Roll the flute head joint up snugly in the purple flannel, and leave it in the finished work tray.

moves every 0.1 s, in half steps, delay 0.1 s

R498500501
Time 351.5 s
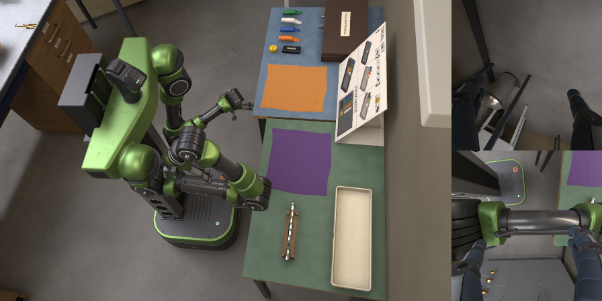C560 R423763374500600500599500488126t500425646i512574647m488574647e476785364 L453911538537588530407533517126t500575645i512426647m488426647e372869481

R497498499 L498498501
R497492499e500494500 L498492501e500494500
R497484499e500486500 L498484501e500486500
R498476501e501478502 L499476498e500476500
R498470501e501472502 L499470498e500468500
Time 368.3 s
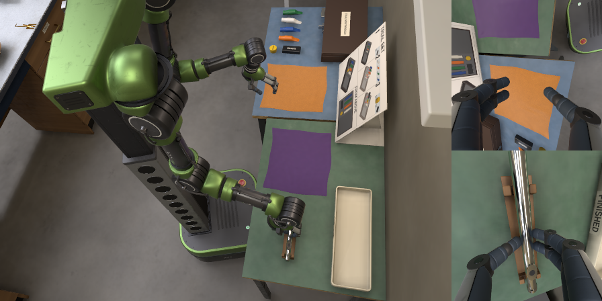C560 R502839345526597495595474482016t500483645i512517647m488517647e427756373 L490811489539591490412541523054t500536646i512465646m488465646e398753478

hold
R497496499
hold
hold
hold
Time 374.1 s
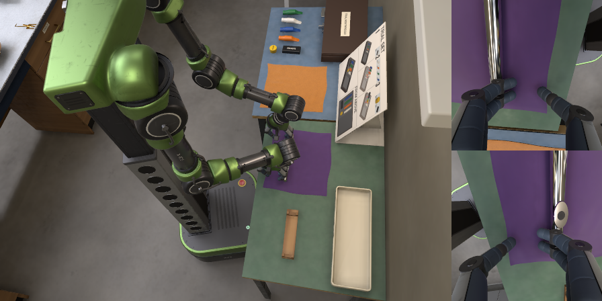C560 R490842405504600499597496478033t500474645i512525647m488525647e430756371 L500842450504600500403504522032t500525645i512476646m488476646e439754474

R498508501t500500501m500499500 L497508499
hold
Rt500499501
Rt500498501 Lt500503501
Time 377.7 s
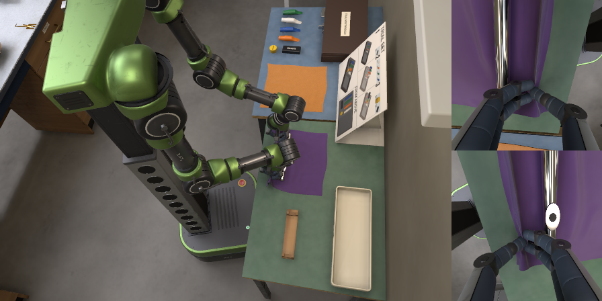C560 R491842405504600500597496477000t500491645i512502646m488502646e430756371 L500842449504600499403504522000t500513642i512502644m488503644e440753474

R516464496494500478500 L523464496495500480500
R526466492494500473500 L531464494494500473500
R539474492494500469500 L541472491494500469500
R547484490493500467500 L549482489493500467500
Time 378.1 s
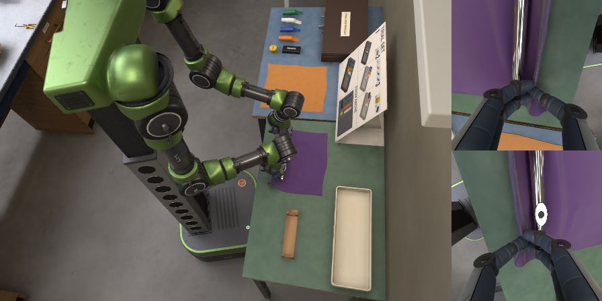C560 R493837405515599497596485478000t500491645i512502646m488502646e426756369 L504837448514599496404515522000t500513642i512502644m488503644e436754476

R551496489494500469500 L551494489494500469500
R550504488493500472500 L550502490493500472500
R541508491495500480500 L541508491495500480500
R528508493497500486500 L529508495497500486500
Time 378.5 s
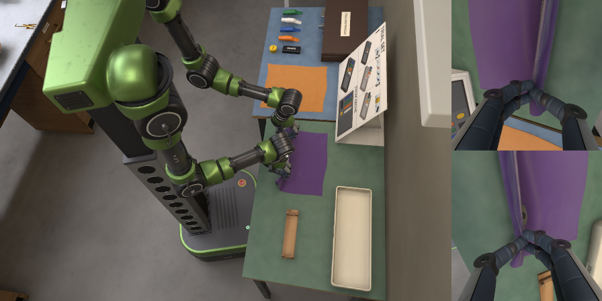C560 R502835403532595493592467479000t500491645i512502646m488502646e424756369 L513835446532595492408533521000t500513642i512502644m488503644e434755476

R516506496498500492500 L517506497
L506502499500500496500
hold
hold
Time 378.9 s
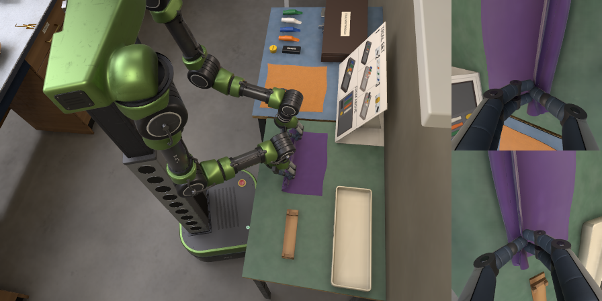C560 R507836402538592492590461479000t500491645i512502646m488502646e425756369 L518836445538592491410539520000t500513642i512502644m488503644e435755476

hold
R503500498t500518491i500487493m500487493 L504500500t500489496i500508496m500507496
R511500496t500505496i500500497m500500497 L511500499t500497499i500495500m500494500
R519498496t500490500i500514500m500514500 L519498496t500507502i500481502m500485502
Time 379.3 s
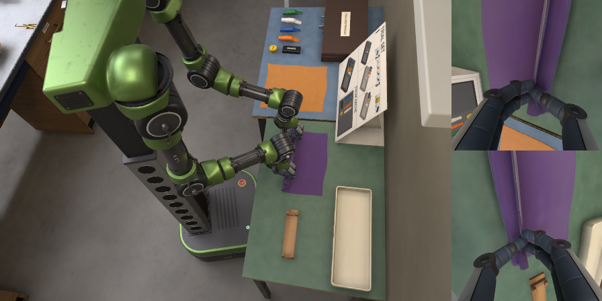C560 R507836402538592491590461479000t500491645i512502646m488502646e425756369 L518836445538592491410539520000t500513642i512502644m488503644e435755476

R520496495499500498500t500485501i500520500m500516500 L520494495t500511503i500479502m500480502
R514494497500500491500t500482502i500521501m500522501 L514492497498500492500t500513504i500478502m500477503
R508492498496500481500t500490501i500512501m500513501 L506494499496500481500t500507502i500488501m500485502
R502492499494500469500t500493501m500507501 L498494501494500469500m500492501
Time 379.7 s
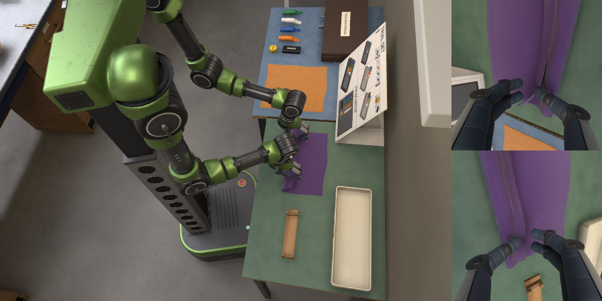C560 R510836401539592491589460479020t500480645i512519646m488517646e427756370 L521835445539592491410540520021t500522645i512483646m488485646e437754475

R499492498491500459500t500495500 L498490501491500459500
R502490499490500453500t500495501 L498490501490500453500
R502490499490500450500i500499500 L500490500489500451500
R504490500492500457500m500499500 L500492500492500457500
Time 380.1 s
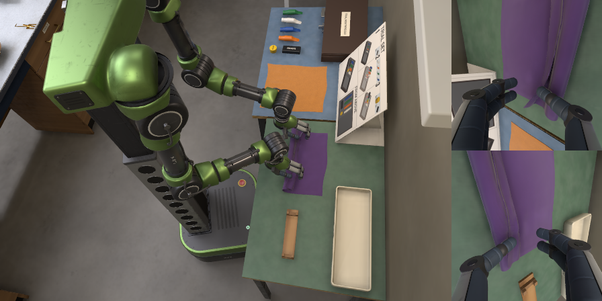C560 R511834400557581487579442482032t500475645i512524647m488524647e420755366 L522834445557581487421558518030t500524646i512477646m488477647e427756479

R503494498493500467500t500499501 L500492500492500465500
R502494499495500480500t500501500
Rt500503500
R498498501t500503499 L498500501500500496500
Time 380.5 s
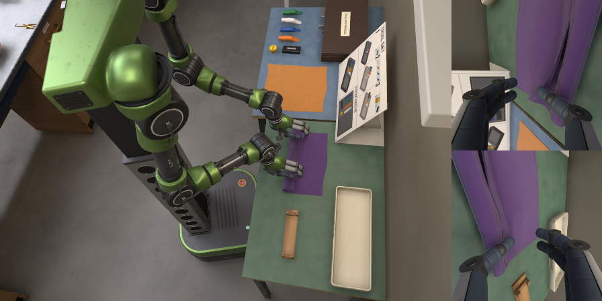C560 R512833400572567483565426485033t500473646i512523647m488523647e416754361 L523832444572567483435574514030t500524646i512477646m488477647e418756482

hold
hold
hold
R502508499 L502508499
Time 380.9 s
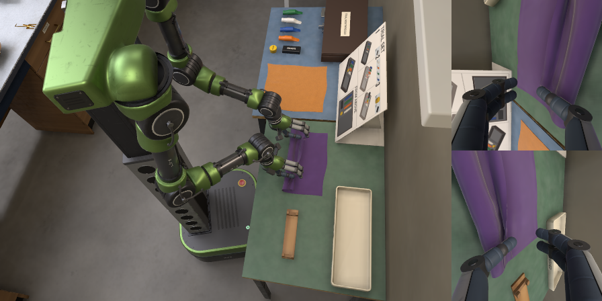C560 R512833400573566483564425485030t500476645i512523647m488523647e415754361 L523833445574565483436576514030t500524646i512477646m488477647e417756483

R503516498 L502516499
R496514500 L496514500
R484506504 L483506503
R466502505 L467500507
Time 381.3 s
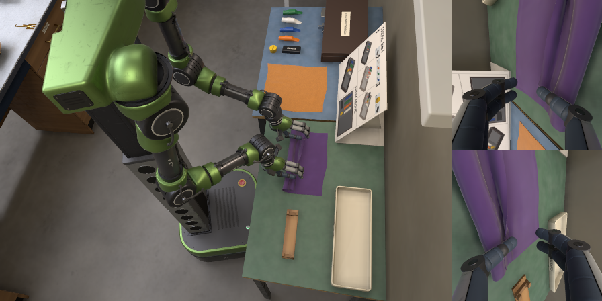C560 R513834400573566483564425485028t500477645i512523647m488523647e416754362 L523834444574565483436576514030t500524646i512477646m488477647e418756482

R457500508 L455498509
R448498509t500497501 L449498511
R448498509t500496502 L449498511
R454498508 L456498511t500503500
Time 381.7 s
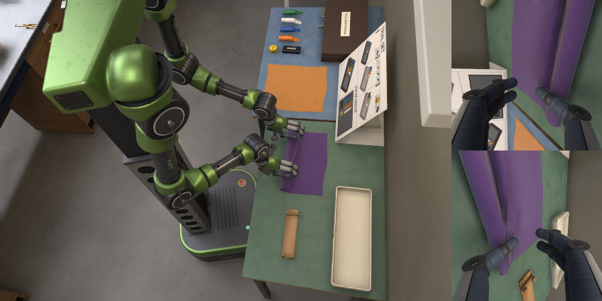C560 R507834401573566483564425485027t500479644i512523647m488523647e414753358 L517834446574566483436576514028t500522645i512477646m488477647e413756485

R466500505t500495502 L467498507
R493502499t500493502 L494500501
R520502495 L520502495
R550494488t500492501 L550504490t500504501
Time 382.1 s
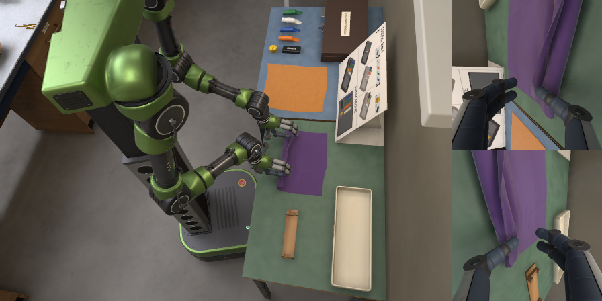C560 R501834403573566483564425485027t500479645i512523647m488523647e413753355 L511834447574565483436576514029t500523645i512477646m488477647e408755487

R565486484 L568506487
R555480483501500502500t500493501 L578506484
R531476482502500503500t500498500 L580506483t500504501
R517472470502500508500t500503500 L577506482
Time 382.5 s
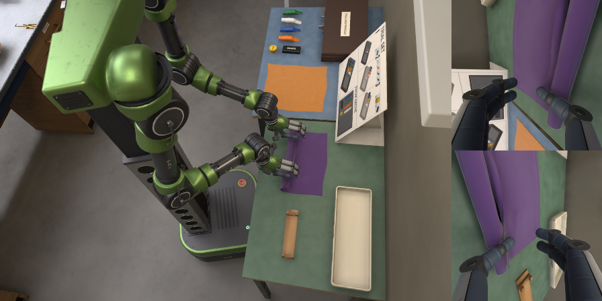C560 R510832400573566483564425485034t500472646i512523647m488523647e414754360 L521834445574565483436576514029t500523645i512477646m488477647e416756483

R513470454503500514500t500504499 L575506483t500503501
R512472447503500517500t500504499 L563506485
R511478455502500515500 L549504489t500502501
R507486471501500511500 L531496494
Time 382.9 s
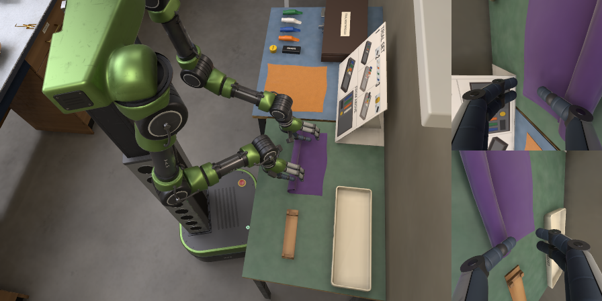C560 R513827394568572485570430483031t500475646i512523647m488523647e412754362 L534835442573566483436575515032t500526646i512477646m488477647e429755478

L514488497t500501500
L490478494t500499500
L466472489
L437474483t500498499
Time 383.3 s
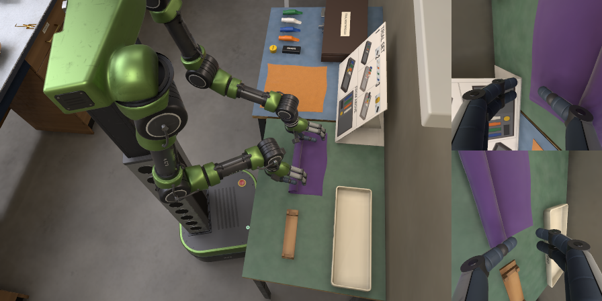C560 R514826390565575485573434483030t500476645i512523647m488523647e412754364 L538834441573566483436575514033t500527646i512477646m488477647e432755477

L419480479
L421486478
L437490483t500499500
L462494489
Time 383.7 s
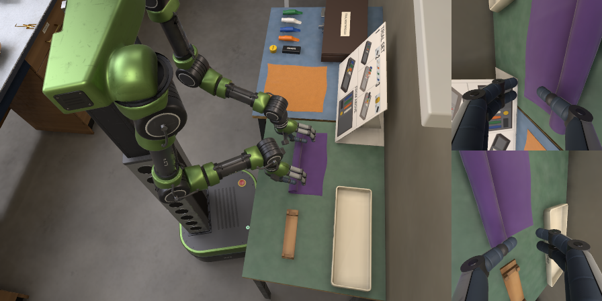C560 R514826390565575485573434483030t500476645i512523647m488523647e412754364 L526830438574566483436576514030t500525645i512477646m488477647e422756480

hold
hold
hold
L494514501
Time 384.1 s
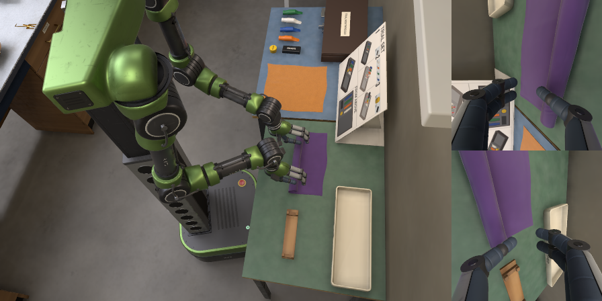C560 R514826390565575485573434483030t500476645i512523647m488523647e412754364 L522830436574565483436576514030t500524646i512477646m488477647e419756482

L492528502
L502528499
L522516494
L545508491
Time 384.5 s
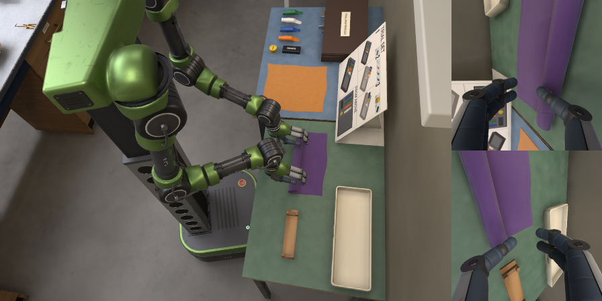C560 R514826390565575485573434483030t500476645i512523647m488523647e412754364 L521833436574565483436576514029t500523645i512477646m488477647e419756482

L564506487t500503501
L575506483t500504501
L580506483
L578506484t500504501
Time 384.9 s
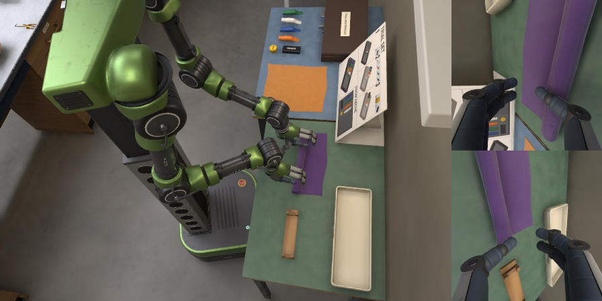C560 R514826390565575485573434483030t500476645i512523647m488523647e412754364 L531834434574565483436576514028t500522645i512477646m488477647e428755477

L574508484t500505501
L563506485
L549504489
L529496495
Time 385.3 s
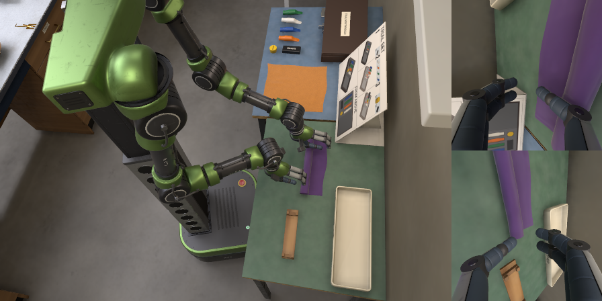C560 R514826390565575485573434483030t500476645i512523647m488523647e412754364 L544835431573566483436575515030t500524646i512477646m488477647e442753471

R498498501 L512488498t500502500
L490478503
L472472507t500500499
L445474513t500498499
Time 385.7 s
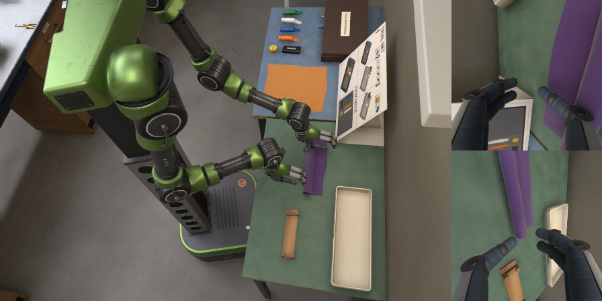C560 R514826390565575485573434483030t500476645i512523647m488523647e412754364 L548834430573566483436575515033t500527646i512477646m488477647e445752470

L430480514
L428486515t500498500
L441490513
L464492509
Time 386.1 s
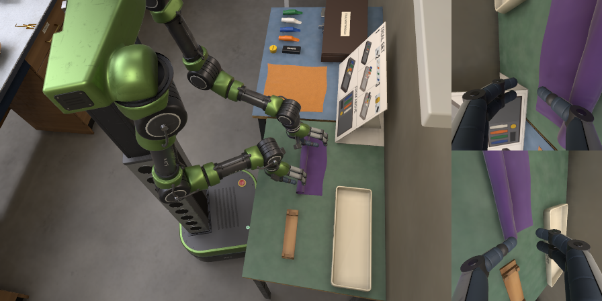C560 R514826390565575485573434483030t500476645i512523647m488523647e412754364 L538830433574566483436575514031t500525645i512477646m488477647e434755475

hold
hold
hold
hold
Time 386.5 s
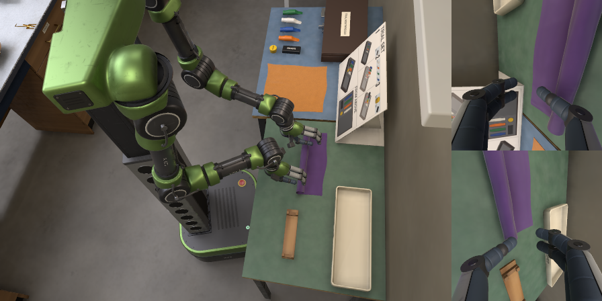C560 R514826390565575485573434483030t500476645i512523647m488523647e412754364 L533829434574565483436576514030t500524645i512477646m488477647e429755477

hold
L475500505
L459502509
L461516508
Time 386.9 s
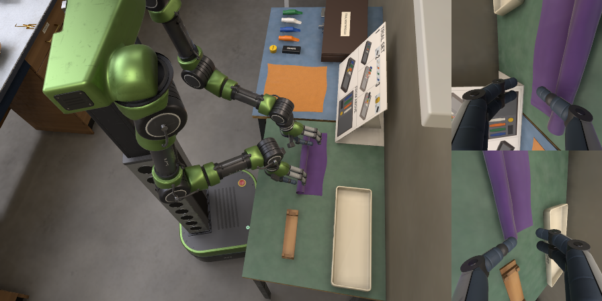C560 R514826390565575485573434483030t500476645i512523647m488523647e412754364 L533829434574565483436576514030t500524645i512477646m488477647e429755477

L481528504
L506528499
L528518493
L549508489
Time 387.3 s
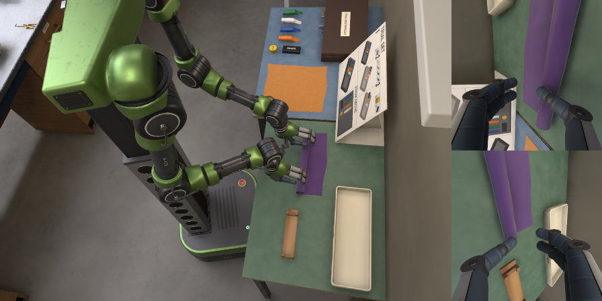C560 R514826390565575485573434483030t500476645i512523647m488523647e412754364 L529833435574565483436576514030t500524645i512477646m488477647e426756478

L566508486
L574506484t500503501
L576506485t500504501
L578506484
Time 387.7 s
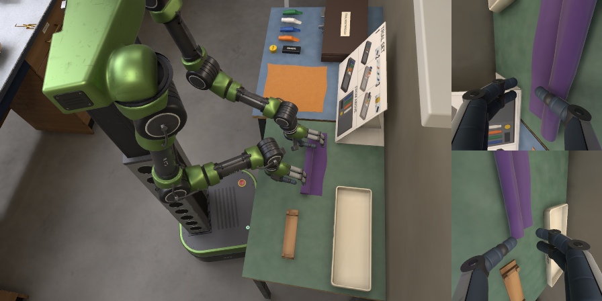C560 R514826390565575485573434483030t500476645i512523647m488523647e412754364 L539834432574565483436576514027t500521645i512477646m488477647e436754474

L576506485t500505501
L566506486t500505501
L549506489t500505501
L528500493
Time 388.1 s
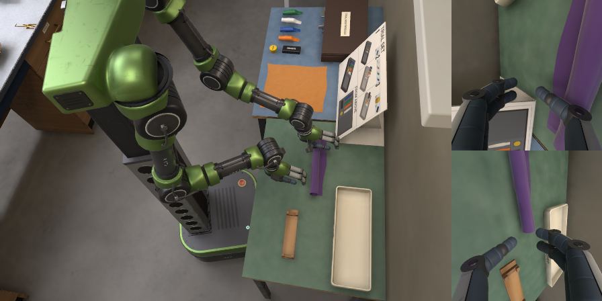C560 R514826390565575485573434483030t500476645i512523647m488523647e412754364 L550835430573566483436575515029t500523645i512477646m488477647e450750468

L510490497
L489480501499500498500
L472474507
L447474512t500499500
